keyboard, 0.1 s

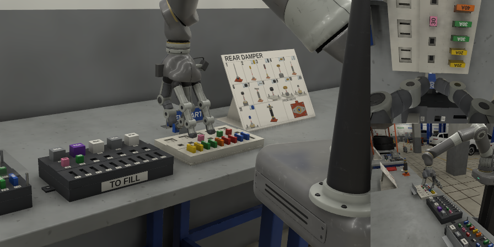R -8 357 1202, 1 100 -2, 62 -2 -78, 4, tips 0 -15 175, 30 102 173, 0 12 177, -30 104 172. Camera 1317, 1 29 96, 100 -4 0

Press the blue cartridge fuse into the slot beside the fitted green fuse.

> a14 r2 s13 k1 x4 ring 0 -2 1
